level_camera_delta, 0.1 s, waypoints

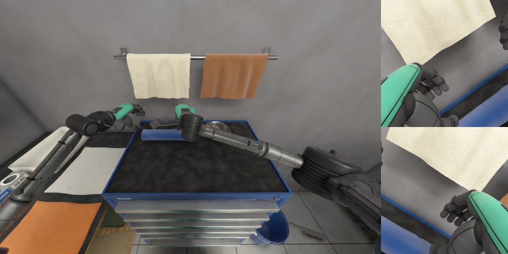R -53 328 468, -18 85 50, -7 -52 85, 48, tips 15 15 124, 21 78 125, 4 78 125, -13 77 121, -27 80 109. L -226 325 469, 26 84 48, -18 53 -83, 44, tips 15 -18 124, 21 -76 125, 4 -78 125, -13 -75 121, -28 -77 109. Base. Head 0 36. Camera 580, 0 61 79, 100 0 0

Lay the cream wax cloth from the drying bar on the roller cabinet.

R501488494509502500493t500504500i500496500m500495500r500496500l500496500 L491489494510501498496t500499500i500503500m500505500r500502500l500501500 B499500500 E499500
